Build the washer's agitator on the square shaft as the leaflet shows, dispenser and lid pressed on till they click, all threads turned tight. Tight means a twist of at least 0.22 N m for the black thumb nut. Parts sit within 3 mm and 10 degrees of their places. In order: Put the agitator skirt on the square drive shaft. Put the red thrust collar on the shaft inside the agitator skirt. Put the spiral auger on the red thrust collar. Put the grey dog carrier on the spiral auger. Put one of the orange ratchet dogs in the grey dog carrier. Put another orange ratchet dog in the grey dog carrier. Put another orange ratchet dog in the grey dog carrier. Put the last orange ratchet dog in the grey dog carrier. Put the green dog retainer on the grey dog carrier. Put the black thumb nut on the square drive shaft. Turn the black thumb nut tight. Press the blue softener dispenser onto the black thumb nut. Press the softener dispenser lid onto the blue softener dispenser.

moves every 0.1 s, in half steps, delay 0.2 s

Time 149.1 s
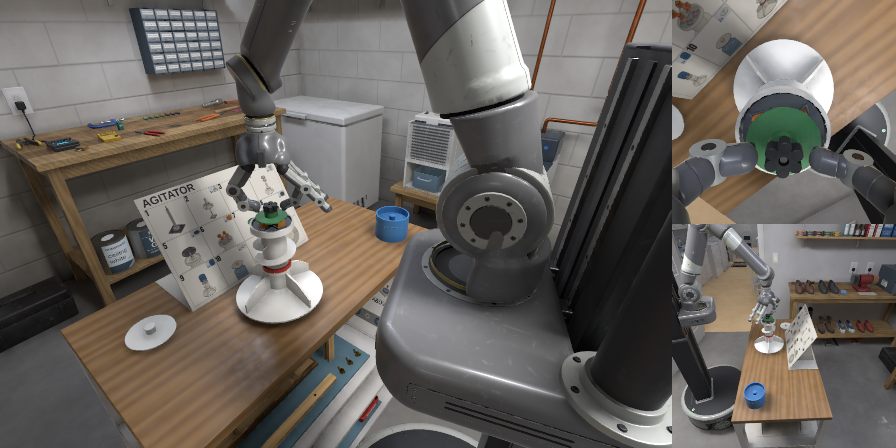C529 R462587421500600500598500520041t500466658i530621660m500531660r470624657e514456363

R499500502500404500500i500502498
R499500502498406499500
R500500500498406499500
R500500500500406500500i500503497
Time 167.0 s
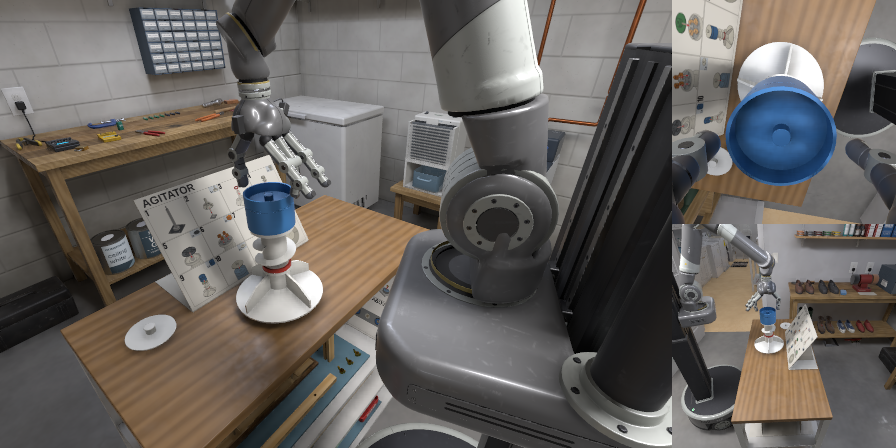C529 R461569420502600500588498453105t500434676i530624657m500562678r470624657e520454357

R460508437501492498500t500505500m500487499
R449522432503492499500t500505500m500487494
R443532435503490499500t500508500m500488488
R438538441501490498500t500509500m500487484
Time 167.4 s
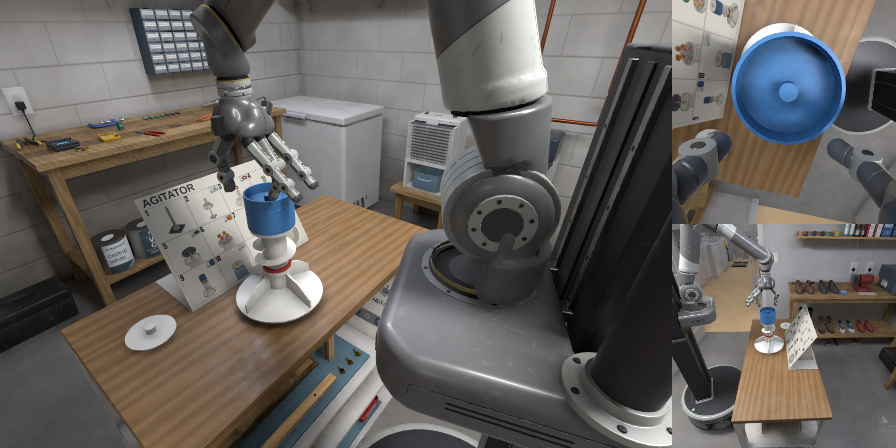C529 R452570407503600502591498458082t500441676i530625657m500546676r470624657e519453354

R434542448501488498500t500509499m500489489e451516501
R434546455503488499500t500512491m500496495
R434548463503488499500t500512487m500498499
R429552466502486501500t500512484m500497499
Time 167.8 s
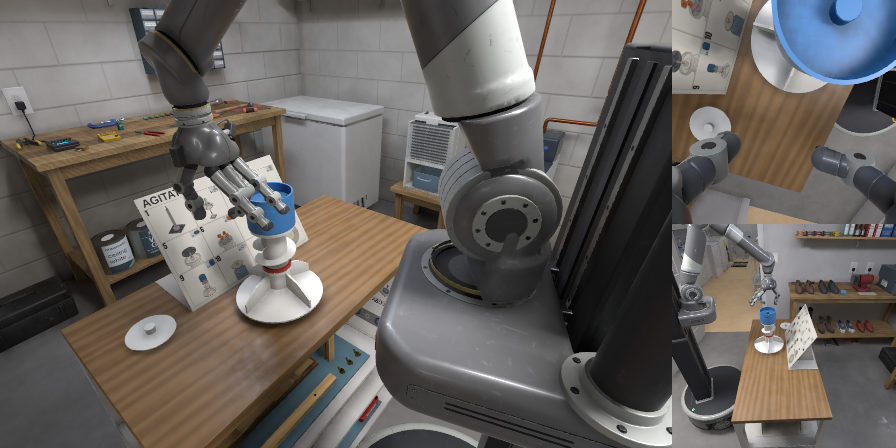C529 R438580395505600504594497466056t500452674i530625657m500532661r470624657e508457353

R429556474503486502500t500511489
R431558480504486501500t500507495m500499500
R430560486503486499500t500499505i500498502m500493498r500499501
R429564491502486501500t500494505i500501500m500499500r500500499
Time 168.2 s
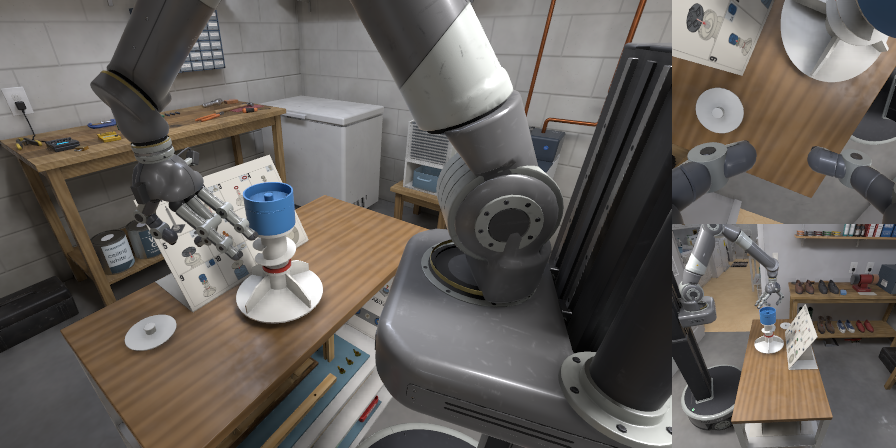C529 R422592389505600507597496476039t500467658i530625657m500530660r470624657e492466353

R433566496503486502500t500499499
R437566501503488502500t500503496r500501499
R441570506503488502500
R443574510503488502500t500503499
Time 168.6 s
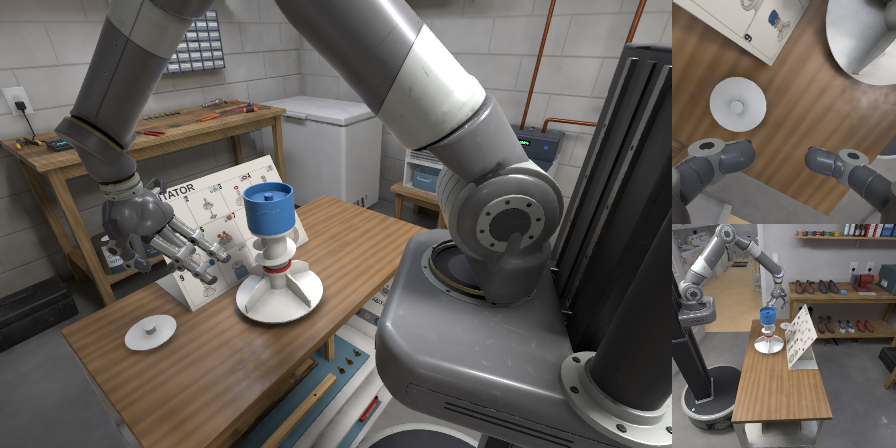C529 R409605388506599509599496485040t500465660i530625657m500528660r470624657e480475353

R449576511503488502500t500503500
R456578511503488502500e456566516
R465576513503488502500
R475568512503490502500
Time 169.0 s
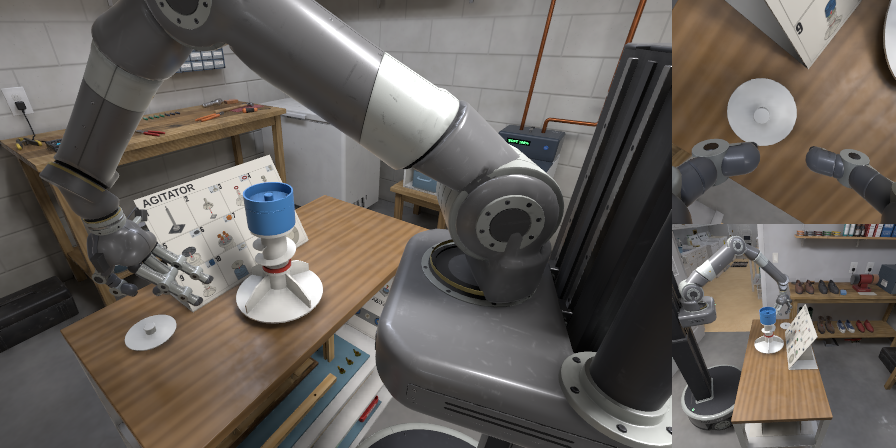C529 R396624390505599511600495495036t500469658i530624658m500528660r470625657e465494356

R486556507503492502500i500501499
R493542503502492504500
R498526503
R501510503502498501500
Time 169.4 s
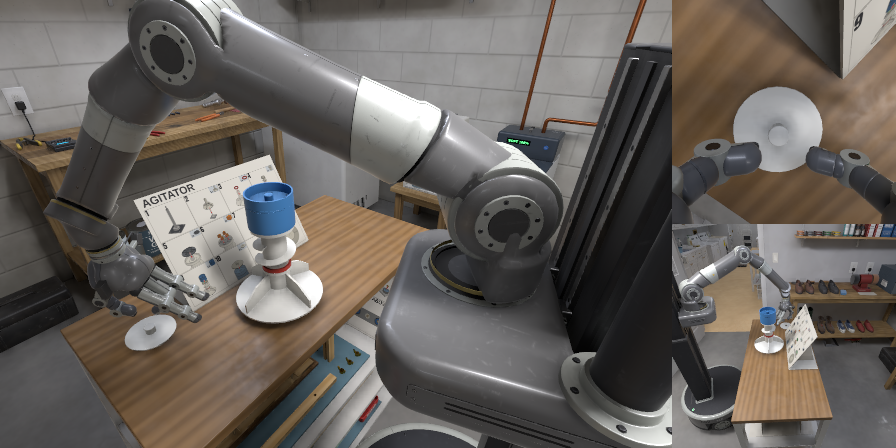C529 R392636391504599513600496501036t500469658i530624658m500528660r470625657e460503357

hold
hold
hold
hold
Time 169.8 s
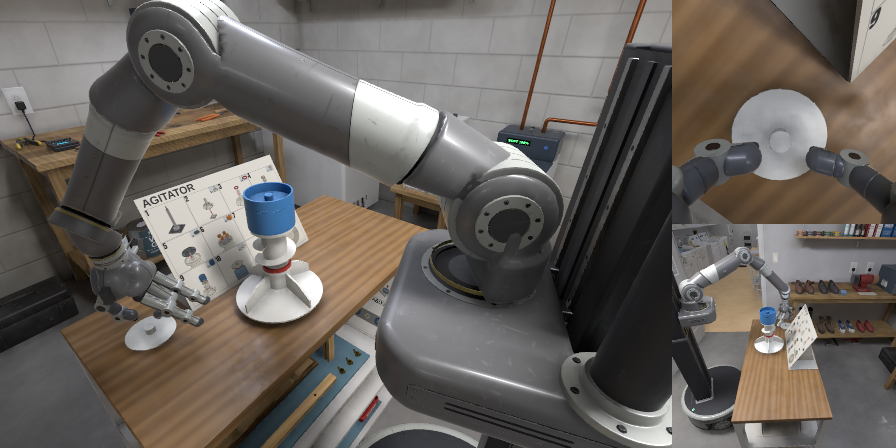C529 R392639391503599514600496503036t500469658i530623658m500528660r470625657e459505356

hold
R498498499
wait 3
R500512500
R500526500
